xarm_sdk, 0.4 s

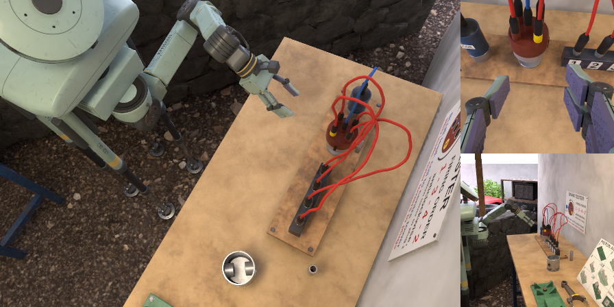R 651 182 224, 73 5 -69, 9 -100 2, 60. Camera 860 -307 1145, -28 28 -92, 87 48 -11
arm.set_servo_cartesian([650.7, 182.4, 224.4, 178.3, -46.7, 6.5])
arm.set_gripper_position(423)

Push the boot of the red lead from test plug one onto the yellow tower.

arm.set_servo_cartesian([646.7, 181.9, 226.1, 178.3, -46.3, 6.4])
